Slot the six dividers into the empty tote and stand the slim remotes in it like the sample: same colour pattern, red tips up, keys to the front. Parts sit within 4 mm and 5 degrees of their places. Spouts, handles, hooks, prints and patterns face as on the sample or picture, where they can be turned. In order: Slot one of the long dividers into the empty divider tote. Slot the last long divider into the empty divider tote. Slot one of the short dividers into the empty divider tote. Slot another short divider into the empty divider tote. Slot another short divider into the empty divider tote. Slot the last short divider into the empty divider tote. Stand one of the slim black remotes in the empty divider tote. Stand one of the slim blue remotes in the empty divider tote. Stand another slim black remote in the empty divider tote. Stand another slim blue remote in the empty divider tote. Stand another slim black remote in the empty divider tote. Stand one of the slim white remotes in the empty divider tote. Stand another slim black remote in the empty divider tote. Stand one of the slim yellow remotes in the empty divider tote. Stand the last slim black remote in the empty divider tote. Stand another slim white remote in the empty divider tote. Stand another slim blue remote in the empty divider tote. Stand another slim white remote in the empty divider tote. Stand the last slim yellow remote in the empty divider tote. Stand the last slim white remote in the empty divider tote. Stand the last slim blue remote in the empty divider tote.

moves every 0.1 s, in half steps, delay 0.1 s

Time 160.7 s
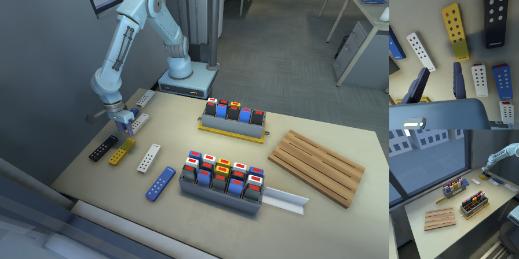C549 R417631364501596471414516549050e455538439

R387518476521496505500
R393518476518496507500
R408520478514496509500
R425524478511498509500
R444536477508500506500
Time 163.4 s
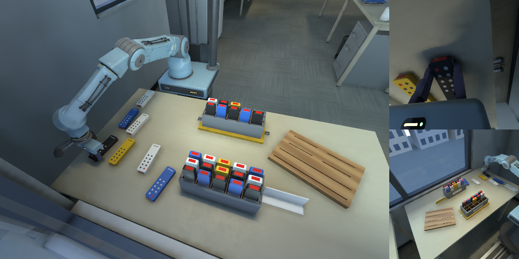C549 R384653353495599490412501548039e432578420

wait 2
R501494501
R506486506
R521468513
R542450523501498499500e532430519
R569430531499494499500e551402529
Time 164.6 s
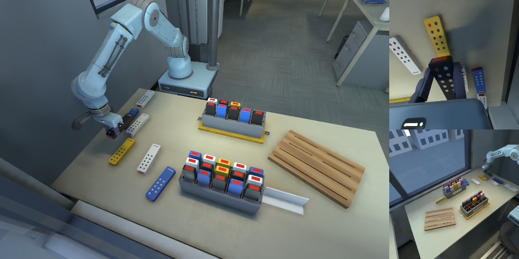C549 R411628365497599486409503542039e451546432

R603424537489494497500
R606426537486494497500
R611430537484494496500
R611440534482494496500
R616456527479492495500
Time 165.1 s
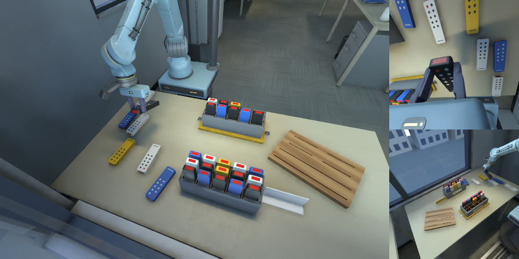C549 R441608376501596473407511535039e468525454

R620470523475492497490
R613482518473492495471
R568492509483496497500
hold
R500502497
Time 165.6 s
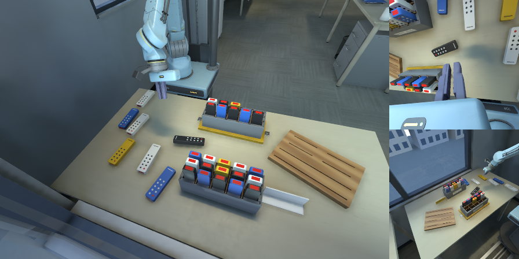C549 R465602380505589455406519527000e475516472

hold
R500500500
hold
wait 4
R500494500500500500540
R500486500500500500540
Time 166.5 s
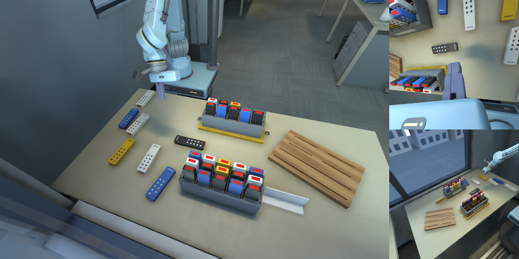C549 R465602380506589456406519527000e475516472

R500464500500500500540
R500442500499502499540
R501428499497506494500
R507426496494512489500
R509444492493524479500
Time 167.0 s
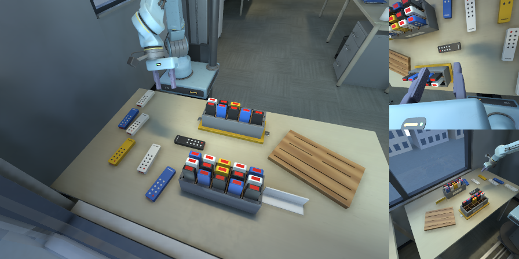C549 R466589380507588454407523530050e475514477

R513466490492534472500
R514490486489538466500
R517508486488542464500
R516516485489544463500
R517518486491544465500
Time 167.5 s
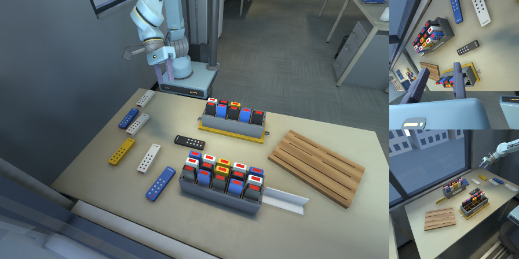C549 R469584377514581442433551554050e474513481

R513518487492544466500
R514516486493546465500
R514516486493546465500
R514518486493546467500
R511518486493546470500
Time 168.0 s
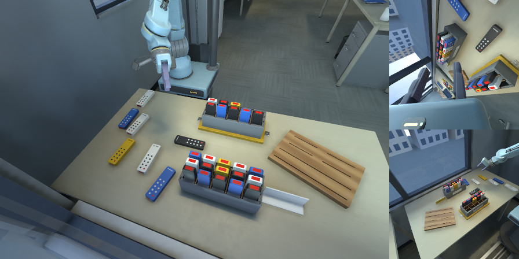C549 R473588373513572431481570569050e475513479

R514520486495548469500
R514520486495550469500
R514520486495550469500
R513520487493550470500
R513520487495550472500
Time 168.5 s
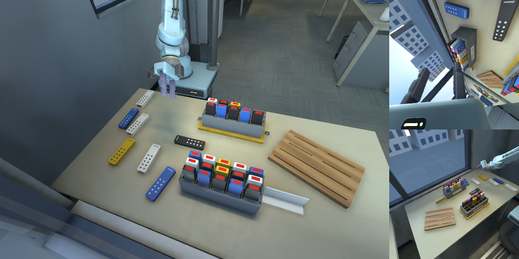C549 R477594369499566425534571562050e479515475

R513520487493550473500
R516520487493550473500
R510520487493550473500
R511520489495550474500
R513520487493550476500
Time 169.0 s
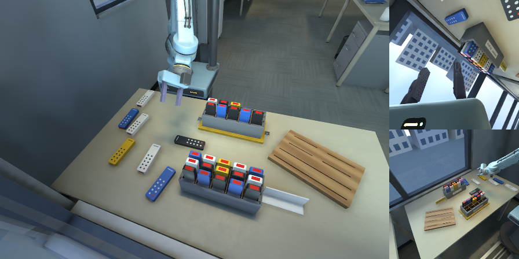C549 R480599366480564426574559531050e486518470

R513522490493552476500
R513520490492552477500
R513520490492552477500
R513520490490552476500
R510520490490552476500
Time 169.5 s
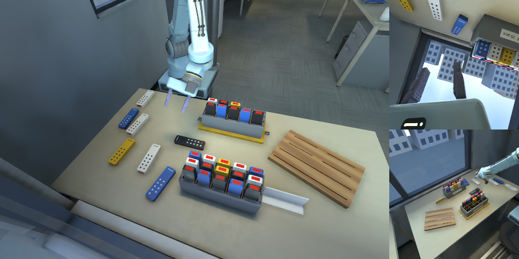C549 R483605363461566436590540486050e493523462

R511520492492552474500
R513522490493550476500
R514522492493550476500
R513520493493550476500
R511520494492552474500
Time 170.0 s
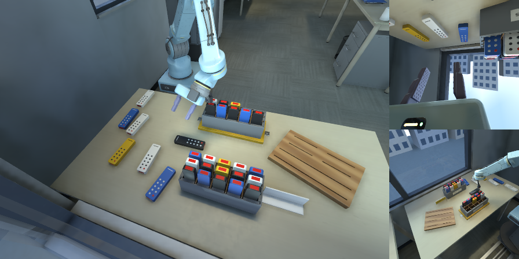C549 R487610361450572453579517441050e499530454

R513520493492552474500
R514520492495550474500
R514520492495550474500
R513520493497550475500
R514520495499552473500
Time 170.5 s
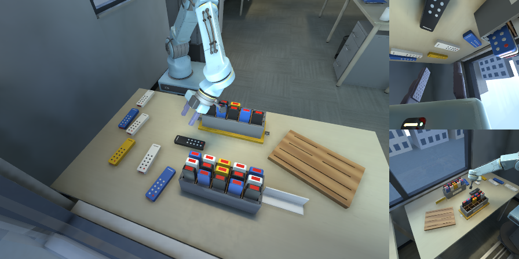C549 R491616359450582473544497410050e501538445

R516522493499552473500
R518524493500550472500
R517534492503550472500
R516548490503548472500
R516570490505542476500
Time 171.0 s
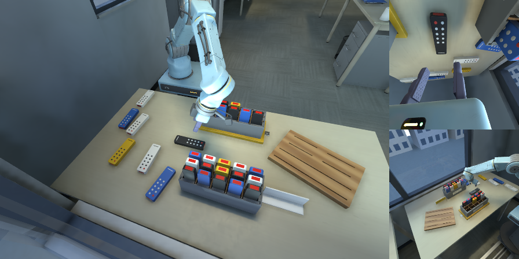C549 R495623357465594495495493400050e499547436

R514584492505538479500
R511582492504526484500
R507566493503516489500
R504542496
R501522499
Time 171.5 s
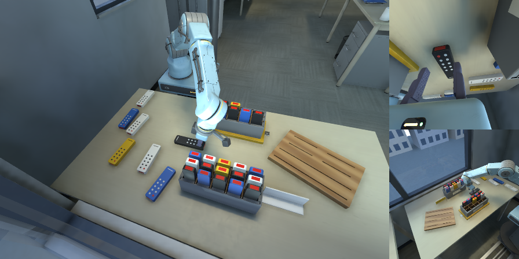C549 R498642355480598506468500405050e497559426

hold
R500502500500500500500
R499500499
hold
hold
